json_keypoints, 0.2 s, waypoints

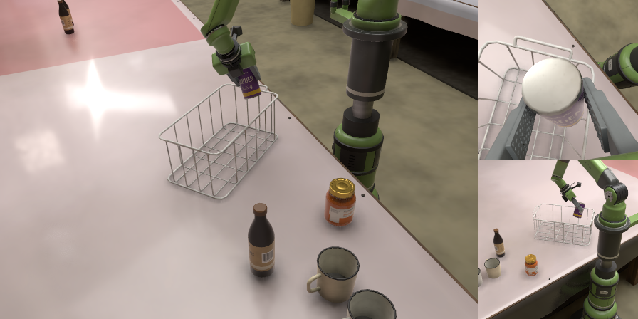R 341 -103 224, -47 -38 -80, -85 43 30, 53. Camera 705 900 723, -24 -77 -59, -94 34 -6
{"arm": {"points": [398.0, -57.9, 319.8, 372.5, -119.0, 213.2, 310.4, -87.5, 234.9]}}

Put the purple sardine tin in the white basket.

{"arm": {"points": [412.3, -65.9, 280.8, 377.1, -135.5, 184.4, 326.6, -100.4, 198.1]}}
